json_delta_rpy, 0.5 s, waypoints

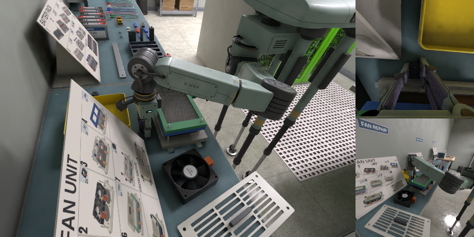R 690 188 21, 0 0 -100, 6 -100 0, 23. Base. Camera 769 623 513, -29 -65 -70, -94 31 9

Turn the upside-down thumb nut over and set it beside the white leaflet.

{"arm": {"grip": 0.30}, "base": {"forward": -0.2, "left": 0.0, "turn_left": 0.0}}
